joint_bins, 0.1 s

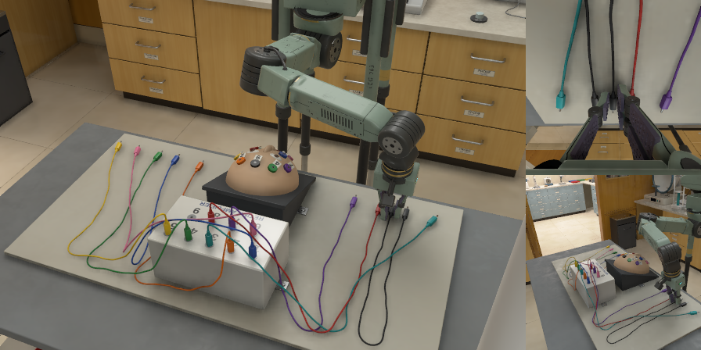R joints 9 105 -94 84 -62 91 74, 654 312 34, -23 0 -97, -1 -100 0, 13. Torso joints 618. Base. Camera 1649 410 896, -73 -30 -62, -37 93 -2

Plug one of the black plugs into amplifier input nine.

128 128 128 128 128 128 128 0 128 128 128 128
